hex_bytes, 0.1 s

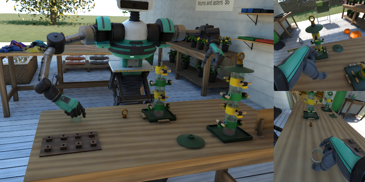R -292 502 1134, 12 90 42, 97 -1 -25, 48, tips 15 4 124, 15 90 125, 7 44 74, -10 40 66, -21 39 59. L 388 266 1269, -40 90 -20, -44 0 90, 47, tips 15 -5 124, 15 -89 126, 6 -44 74, -10 -40 66, -21 -39 59. Base. Camera 546, 1 31 95, 100 -3 0

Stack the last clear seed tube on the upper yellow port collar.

7F180081C8008008008E88008288008007E0800800800800800800800800800800800800800800800800849800800800800800800800800800800800800800800800800800800
